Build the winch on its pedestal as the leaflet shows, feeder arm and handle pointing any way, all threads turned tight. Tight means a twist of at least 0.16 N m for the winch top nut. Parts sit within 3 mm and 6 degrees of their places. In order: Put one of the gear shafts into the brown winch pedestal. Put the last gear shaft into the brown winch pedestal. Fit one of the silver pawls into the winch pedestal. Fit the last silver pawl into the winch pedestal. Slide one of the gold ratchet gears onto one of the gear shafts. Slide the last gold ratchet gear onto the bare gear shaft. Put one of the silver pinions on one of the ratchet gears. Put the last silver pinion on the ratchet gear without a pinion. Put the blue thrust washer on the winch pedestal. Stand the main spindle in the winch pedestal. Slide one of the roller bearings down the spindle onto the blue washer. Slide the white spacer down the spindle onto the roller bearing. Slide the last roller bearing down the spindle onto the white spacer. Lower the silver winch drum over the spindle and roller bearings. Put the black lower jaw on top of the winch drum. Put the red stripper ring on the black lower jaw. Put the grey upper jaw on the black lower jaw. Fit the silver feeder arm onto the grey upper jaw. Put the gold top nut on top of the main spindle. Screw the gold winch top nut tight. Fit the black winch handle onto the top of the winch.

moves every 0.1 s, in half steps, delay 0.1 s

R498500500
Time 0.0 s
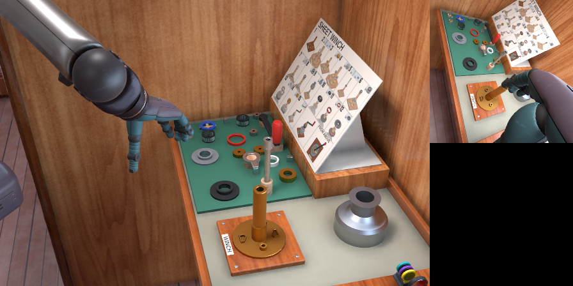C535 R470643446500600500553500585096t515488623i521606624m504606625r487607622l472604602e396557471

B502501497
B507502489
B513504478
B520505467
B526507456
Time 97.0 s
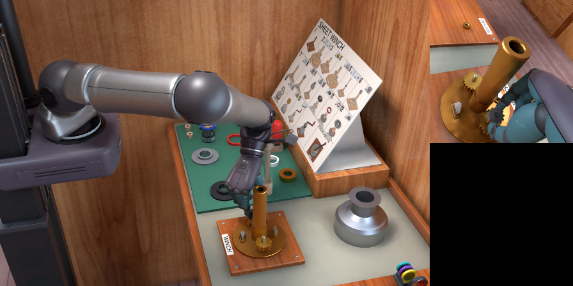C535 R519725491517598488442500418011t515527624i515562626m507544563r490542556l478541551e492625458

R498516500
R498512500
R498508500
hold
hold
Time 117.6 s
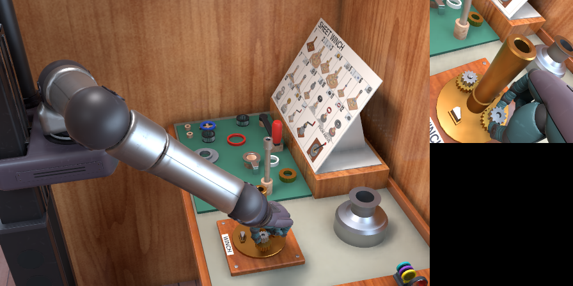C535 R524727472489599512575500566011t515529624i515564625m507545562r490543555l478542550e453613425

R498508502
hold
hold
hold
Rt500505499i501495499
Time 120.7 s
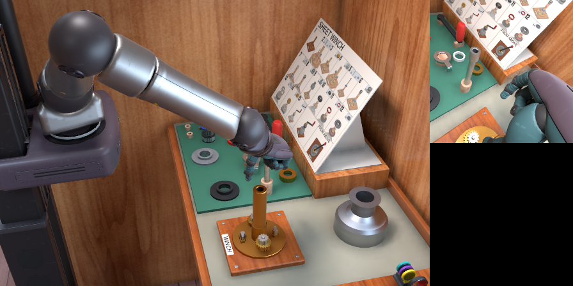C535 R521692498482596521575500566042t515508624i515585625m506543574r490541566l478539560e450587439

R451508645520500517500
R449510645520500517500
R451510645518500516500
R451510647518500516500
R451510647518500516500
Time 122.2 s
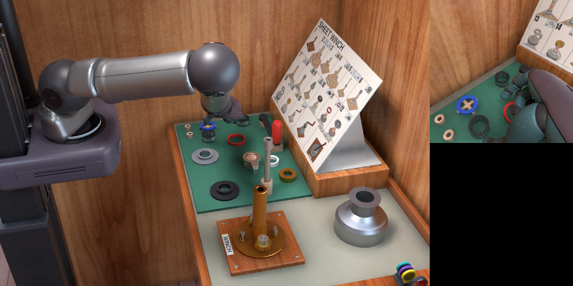C535 R495718590462582543575500566042t515508624i515585625m506543574r490541566l478539560e500622479

R473568605
R478552582
R485536559
R490518533e504528533
R494508513e502514514
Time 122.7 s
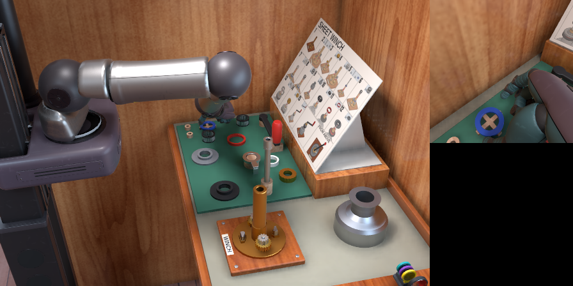C535 R491728607462582543575500566042t515508624i515585625m506543574r490541566l478539560e504633495

Re500508500
hold
hold
hold
hold
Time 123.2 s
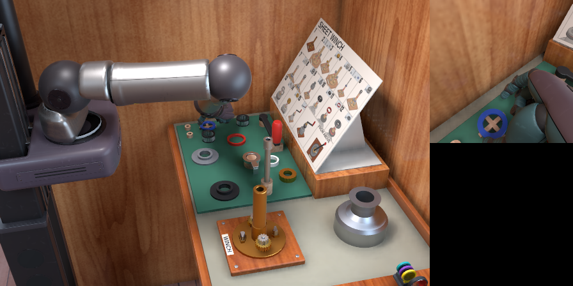C535 R490729608462582543575500566042t515508624i515585625m506543574r490541566l478539560e504635497

hold
hold
R501498496
hold
hold
R499498496
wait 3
R496512503
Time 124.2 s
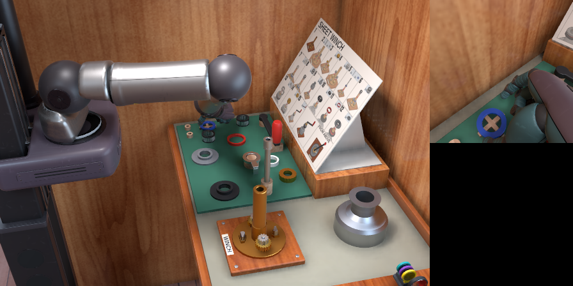C535 R491729607462582543575500566042t515508624i515585625m506543574r490541566l478539560e504635496

R491524505
R489532507
R489530505
R491526505
R494522503
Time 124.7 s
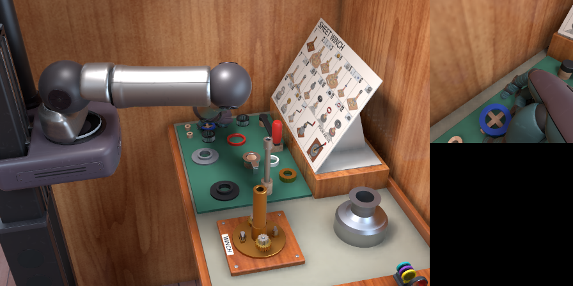C535 R489735609462582543575500566042t515508624i515585625m506543574r490541566l478539560e505641497

R496514501
hold
hold
Rt500506500i500494500
hold
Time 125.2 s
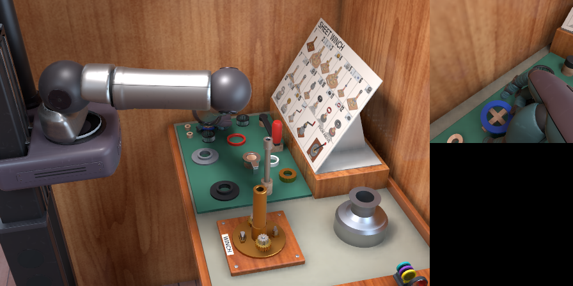C535 R489737609462582543575500566041t515508624i515585625m506543574r490541566l478539560e504643498

Rt500505500i500495500
Rt500504500i500495500
Ri500495500
Rt500503500
Rl500500499
Rt501507499i501493499m500500498r500500498l501501498
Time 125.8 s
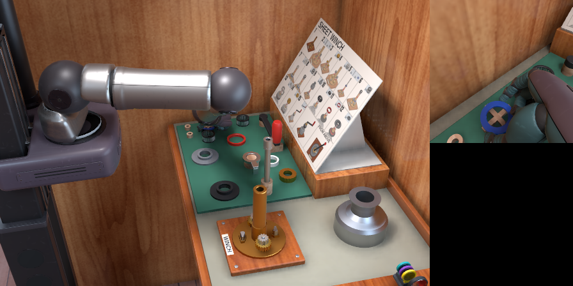C535 R489737609462582543575500566031t515514624i515577625m506543574r490541566l478539560e504643498

Rt501511499i501489499m500500497r500500497l501500497
Rm500500497r500500497l501501497
Rt501513499i501488499m500500497r500500497
Ri501488498m500500497r500500497l501500498
Rm500500497r500500497l500500498
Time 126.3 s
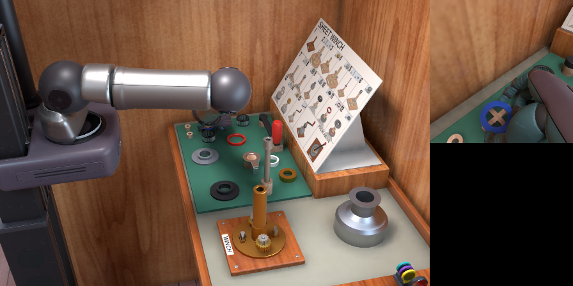C535 R489737609462582543575500566029t515516625i515576626m506543569r490541561l479540555e504643498

Rt500512498m500500497r500500497l500500498
hold
R499488494m500500497r500501497l500501498
R498468488
R499450462
R498442423m500501498r499501499l500501499
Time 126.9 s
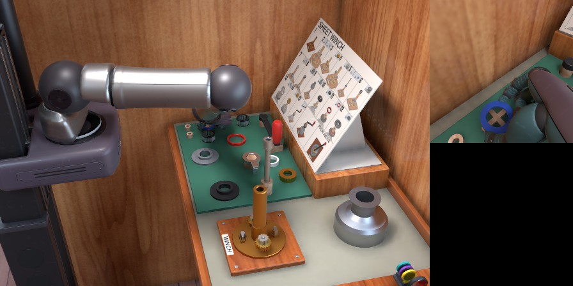C535 R489733607462582543575500566029t515515624i515576625m506544565r490541557l479541552e504639496

R498442385
R498442361
R503442351
R513444348
R525448348
